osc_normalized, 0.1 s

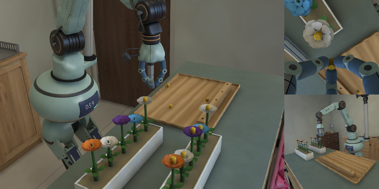R 470 -137 239, 0 1 -100, -38 93 1, 10, tips 0 -13 146, 11 6 146, -11 6 147. Base. Camera 918 -985 699, -44 77 -46, 87 48 -3

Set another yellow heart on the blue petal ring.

[-0.008, -0.150, -0.004, 0.000, -0.003, 0.013, 1.00, 0.000, 0.000, 0.000, 0.000, 0.000, 0.000, 0.000, 0.000, 0.000, 0.000, 0.000, 0.000]
